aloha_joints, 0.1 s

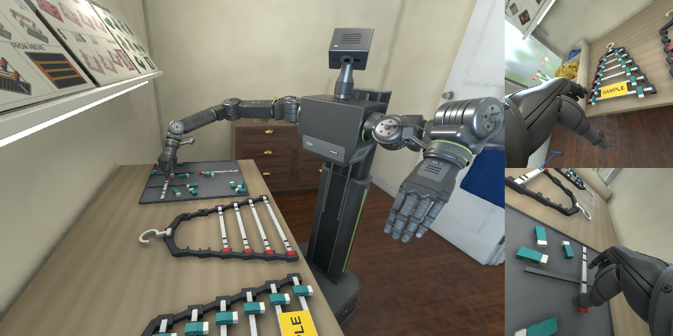R joints 82 64 -97 64 126 -49 -57, 583 -430 61, 3 2 -100, 76 65 4, 37, tips 13 5 104, 13 74 105, 5 37 63, -8 33 55, -17 33 50. L joints 28 102 -12 119 91 -65 28, 437 399 270, 0 0 -100, -100 0 0, 81, tips 13 10 103, 18 -89 104, 3 -90 105, -11 -90 102, -24 -88 86. Torso joints 690. Base. Camera 874 490 523, -57 -70 -42, -78 62 4
[0.485, 1.788, -0.218, 2.071, 1.585, -1.134, 0.491, 1.00, 0.013, 0.010, 0.103, 0.018, -0.089, 0.104, 0.003, -0.090, 0.105, -0.011, -0.090, 0.102, -0.024, -0.088, 0.086, 1.431, 1.119, -1.689, 1.111, 2.198, -0.858, -0.991, 0.46, 0.013, 0.005, 0.104, 0.013, 0.074, 0.105, 0.005, 0.037, 0.063, -0.008, 0.033, 0.055, -0.017, 0.033, 0.050, 0.690, 0.000, 0.000, 0.000]

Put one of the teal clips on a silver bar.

[0.482, 1.787, -0.213, 2.070, 1.585, -1.137, 0.491, 1.00, 0.013, 0.010, 0.103, 0.018, -0.089, 0.104, 0.003, -0.090, 0.105, -0.011, -0.090, 0.102, -0.024, -0.088, 0.086, 1.406, 1.108, -1.667, 0.850, 2.333, -1.097, -1.325, 0.46, 0.013, 0.005, 0.105, 0.012, 0.073, 0.105, 0.005, 0.037, 0.062, -0.008, 0.034, 0.054, -0.018, 0.033, 0.050, 0.690, 0.000, 0.000, 0.000]
